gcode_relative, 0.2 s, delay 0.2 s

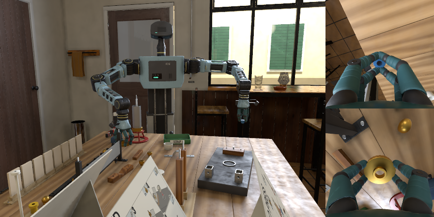R 497 -275 65, 1 0 -100, -75 -66 -1, 52, tips 19 -34 130, 19 35 131, -19 35 131, -19 -35 131. L 400 476 142, 0 0 -100, 80 -60 0, 0, tips 19 1 129, 19 -5 130, -19 -3 129, -19 4 129. Base. Camera 1897 -224 514, -98 12 -18, 13 99 -1

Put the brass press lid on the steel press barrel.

T1 G91 G1 X-20.2 Y28.9 Z32.3 A0.3 B-0.1 C22.7 S37.4
T2 G91 G1 X0.0 Y0.0 Z0.0 A0.0 B0.0 C0.0 S0.3
